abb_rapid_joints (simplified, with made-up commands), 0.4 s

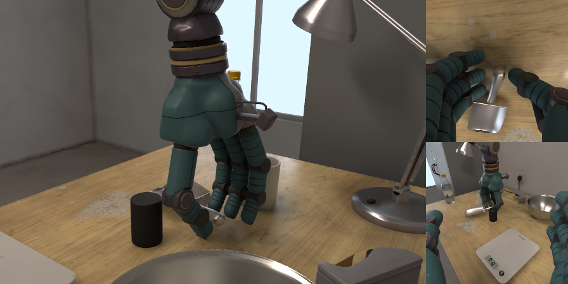R joints 39 48 3 121 92 68 -91, 669 -174 260, 65 76 -7, 76 -65 -3, 202, tips 0 -119 232, 37 116 235, 0 116 235, -37 116 235. L joints -11 86 -45 37 20 58 79, 956 211 37, 9 12 -99, -13 -98 -13, 41, tips 0 36 232, 37 -34 235, 0 -34 235, -37 -34 235. Torso joints 259. Camera 1271 -297 340, -52 80 -29, 83 55 3
T_ROB_R: MoveAbsJ [39.0,47.9,2.8,121.2,91.8,68.2,-90.6], v10, fine, tool0;
T_ROB_R: g_MoveTo 201.7;
T_ROB_R: Set_thumb [0.0,-119.0,232.1];
T_ROB_R: Set_index [36.8,116.3,234.7];
T_ROB_R: Set_middle [0.0,116.3,234.7];
T_ROB_R: Set_ring [-36.8,116.3,234.7];
T_ROB_L: MoveAbsJ [-11.0,86.1,-44.6,36.9,20.4,58.0,78.6], v10, fine, tool0;
T_ROB_L: g_MoveTo 41.4;
T_ROB_L: Set_thumb [0.0,35.9,231.5];
T_ROB_L: Set_index [36.8,-33.8,234.7];
T_ROB_L: Set_middle [0.0,-33.8,234.7];
T_ROB_L: Set_ring [-36.8,-34.1,234.8];
Set_torso [258.8];

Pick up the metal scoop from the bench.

T_ROB_L: MoveAbsJ [-10.9,86.2,-44.6,36.6,20.4,58.2,78.7], v10, fine, tool0;
T_ROB_L: g_MoveTo 29.6;
T_ROB_L: Set_thumb [0.0,28.4,231.5];
T_ROB_L: Set_index [36.9,-24.8,234.7];
T_ROB_L: Set_middle [0.0,-24.8,234.7];
T_ROB_L: Set_ring [-36.9,-25.1,234.8];
